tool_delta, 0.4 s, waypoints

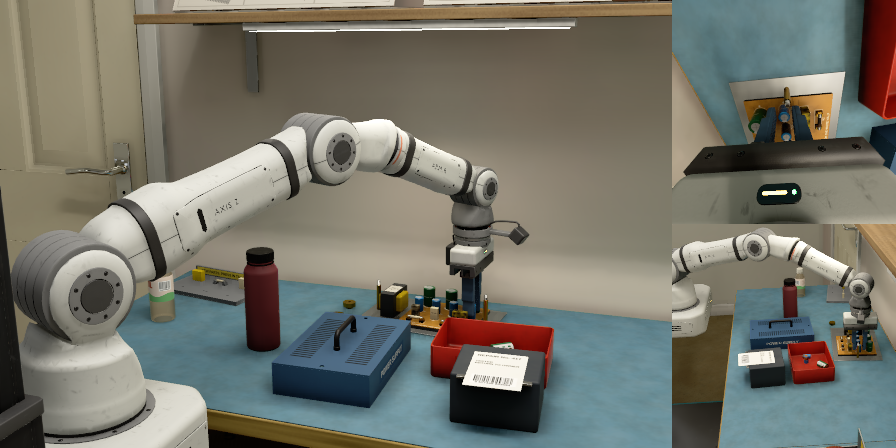R 238 511 1419, 1 100 0, -46 0 -89, 22. Base. Camera 546, 0 24 97, 100 2 0

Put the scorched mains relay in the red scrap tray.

R500501498500500500507
